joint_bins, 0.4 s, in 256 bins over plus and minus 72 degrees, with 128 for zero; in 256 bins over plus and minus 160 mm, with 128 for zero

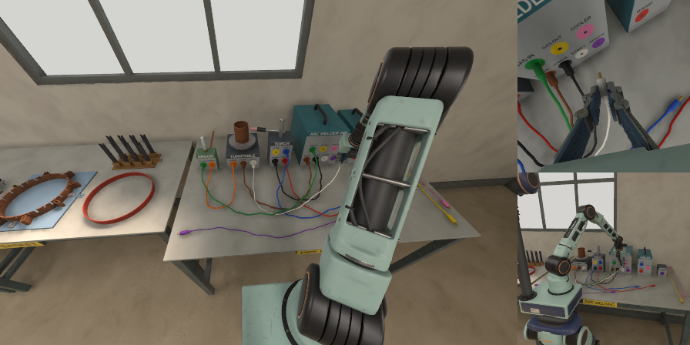R joints 25 36 -9 96 25 27 -34, 588 -303 930, 39 -12 -91, -28 -96 0, 14. Torso joints 344. Base. Head -4 46. Camera 0 129 1482, 69 -5 -72, -7 -100 0

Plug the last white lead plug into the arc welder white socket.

135 143 139 110 126 134 110 1 128 128 128 128 128 128
